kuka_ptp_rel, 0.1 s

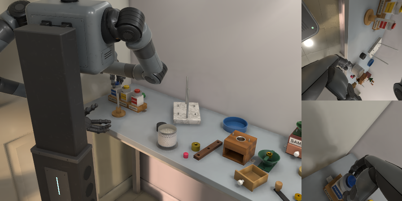R joints 33 16 -69 89 0 -77 81, 518 60 106, -1 1 -100, 100 -4 -1, 46, tips 16 13 124, 26 76 125, 6 74 125, -13 40 66. L joints -57 30 -41 123 96 -31 42, 100 -68 143, 20 -91 35, -35 27 90, 96, tips 17 13 122, 29 -106 123, 6 -107 125, -18 -107 121. Torso joints 866. Base. Camera -967 -681 818, 84 30 -45, 34 -94 0

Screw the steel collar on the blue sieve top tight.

R: PTP_REL {A1 0.35, A2 -3.28, A3 0.36, A4 -3.37, A5 -1.22, A6 -4.92, A7 6.44}
R: GRIP(29.2)
R: SET_thumb({thumb_x -0.2, thumb_y 2.9, thumb_z 0.0})
R: SET_index({index_x 0.1, index_y -1.5, index_z 0.0})
R: SET_ring({ring_x 0.0, ring_y 0.0, ring_z -2.0})
L: PTP_REL {A1 0.08, A2 -0.04, A3 -0.02, A4 -0.06, A5 -0.05, A6 0.02, A7 0.07}
